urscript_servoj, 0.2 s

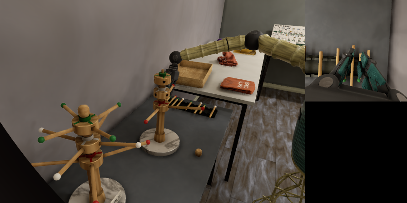R joints 96 43 67 72 -64 -64 -59, 911 -306 122, 4 29 -96, 99 -16 -1, 20. Torso joints 619. Camera 330 903 756, 44 -76 -47, -86 -51 2
servoj([1.6790, 0.7473, 1.1608, 1.2627, -1.1155, -1.1161, -1.0378])
rq_move(208)
set_torso([0.619])

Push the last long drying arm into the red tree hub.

servoj([1.6059, 0.7599, 1.2021, 1.1814, -1.0995, -1.1624, -1.2759])
